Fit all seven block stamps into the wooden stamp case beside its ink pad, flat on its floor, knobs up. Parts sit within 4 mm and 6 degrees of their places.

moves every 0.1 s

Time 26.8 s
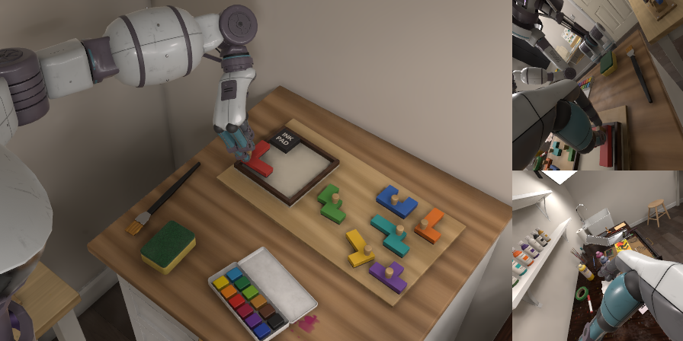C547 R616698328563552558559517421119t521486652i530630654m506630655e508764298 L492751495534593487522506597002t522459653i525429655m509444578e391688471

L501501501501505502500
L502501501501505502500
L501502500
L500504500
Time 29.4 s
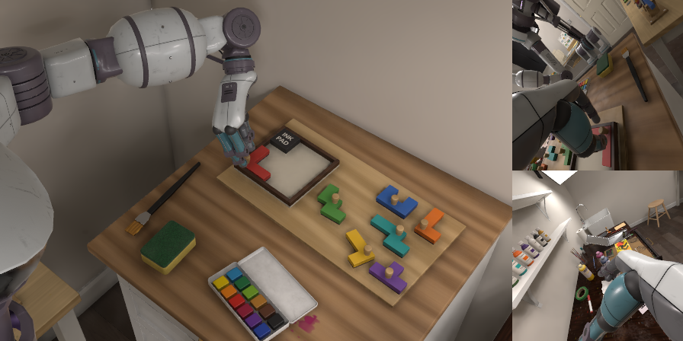C547 R616698328563552558559517421119t521486652i530630654m506630655e508765298 L491752495532594486527505596013t522466653i523418655m509446590e392687472

L506484497500499500500m500500503
L514487493500497500500
L526489487500495500500e511497500
L535490482500493500500e515498500
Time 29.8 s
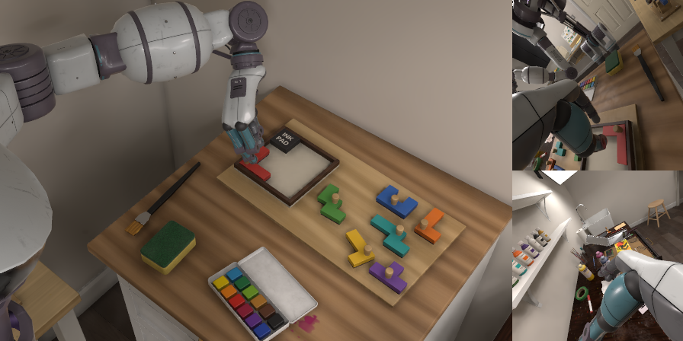C547 R615698328563552558559517421119t521486652i530630654m506630655e508765298 L498746492532594488522505597013t522466653i523418655m509446592e394686472

L544489478501491500500e520499499
L548492476501489500500e522502498
L552491475501488499500e524502497
L551493474500489499500e525502496
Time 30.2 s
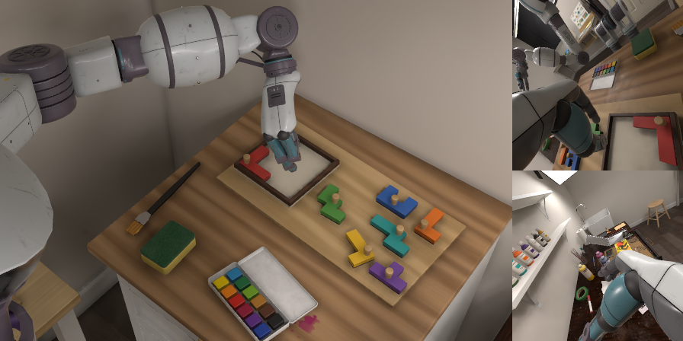C547 R616698328563552558559517421119t521486652i530630654m506630655e508764298 L517743482533594494507504600013t522466653i523418655m509446593e403686471

L551495474500489499500e527503495
L551496474501489499500e528502494
L552497474501488499500e529503493
L552499474501489499500e530503492
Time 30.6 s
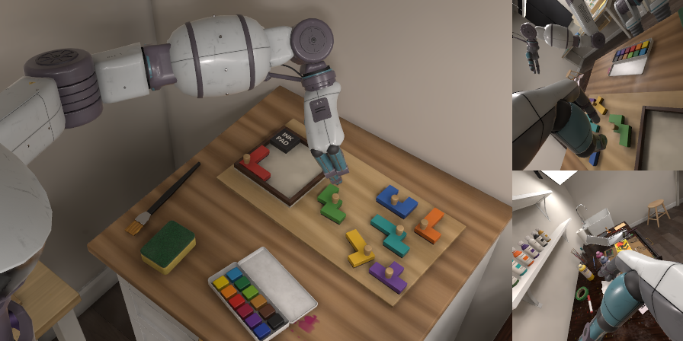C547 R616698328563552558559517421119t521486652i530630654m506630655e508764298 L538741472533594499492504600013t522466653i523418655m509446593e415686469

L552502474501489499500e532503491
L552503474501489499500e532502490
L552503475501488499500e533502488
L551505475501488499500e534502486
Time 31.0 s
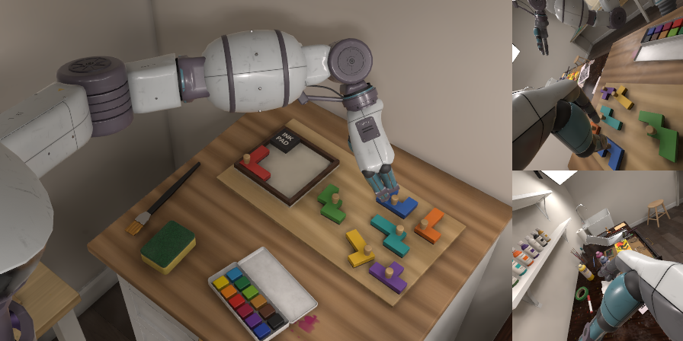C547 R616698328563552558559517421119t521486652i530630654m506630655e508765298 L559742462533594505477503597013t522466653i523418655m509446593e429687465

L547506476502490499500e532502486
L542507479502491499500e529502486
L533510484501493499500e523504488
L525510488501494499500
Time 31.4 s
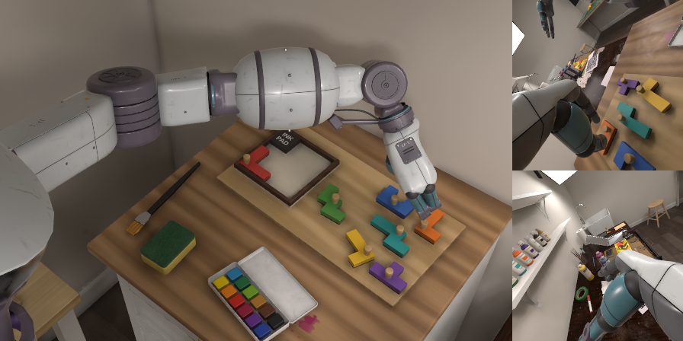C547 R616698328563552558559517421119t521486652i530630654m506630655e508765298 L575745454532594510466502594013t522466653i523418655m509446593e442688459

L516511493501496499500
L509511495
L504507498500499499500
hold
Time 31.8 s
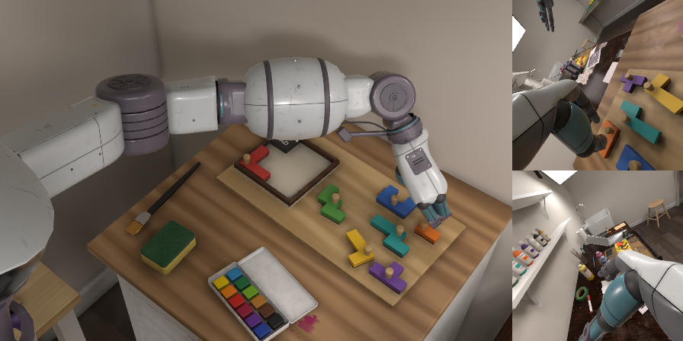C547 R616698328563552558559517421119t521486652i530630654m506630655e508765298 L578749452532594511463502593013t522466653i523418655m509446593e446689456

L500500501
hold
hold
hold
L500504499
